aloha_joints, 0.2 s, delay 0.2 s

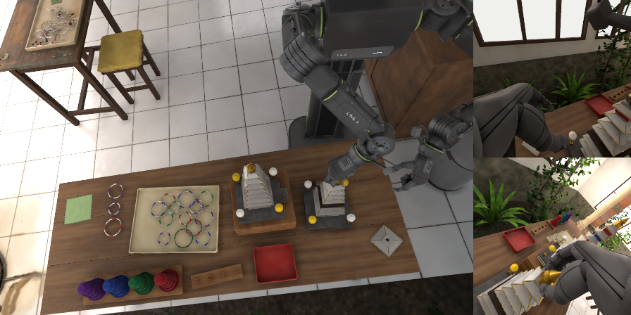R joints 122 5 -136 88 100 -80 136, 553 -103 1124, 0 0 -100, 39 -92 0, 19, tips 13 24 104, 20 55 105, 5 56 105, -8 33 52, -18 33 47. L joints 74 49 -82 112 50 -44 91, 554 61 1115, 3 -64 -77, -100 -6 0, 29, tips 12 -11 105, 12 -67 106, 6 -37 62, -8 -34 55, -18 -33 50. Torso joints 846. Base. Camera 896 -281 2073, -41 -14 -90, -3 99 -14
[1.290, 0.852, -1.425, 1.953, 0.876, -0.776, 1.597, 0.36, 0.012, -0.011, 0.105, 0.012, -0.067, 0.106, 0.006, -0.037, 0.062, -0.008, -0.034, 0.055, -0.018, -0.033, 0.050, 2.123, 0.091, -2.369, 1.539, 1.749, -1.400, 2.367, 0.24, 0.013, 0.024, 0.104, 0.020, 0.055, 0.105, 0.005, 0.056, 0.105, -0.008, 0.033, 0.052, -0.018, 0.033, 0.047, 0.846, 0.000, 0.000, 0.000]

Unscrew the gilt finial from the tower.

[1.293, 0.850, -1.425, 1.950, 0.881, -0.777, 1.594, 0.36, 0.012, -0.011, 0.105, 0.012, -0.067, 0.106, 0.006, -0.037, 0.061, -0.008, -0.034, 0.055, -0.018, -0.033, 0.049, 2.145, 0.397, -2.298, 1.869, 1.260, -1.047, 1.823, 0.04, 0.013, 0.033, 0.102, 0.019, 0.051, 0.104, 0.005, 0.050, 0.103, -0.008, 0.034, 0.050, -0.018, 0.033, 0.045, 0.845, 0.000, 0.000, 0.000]
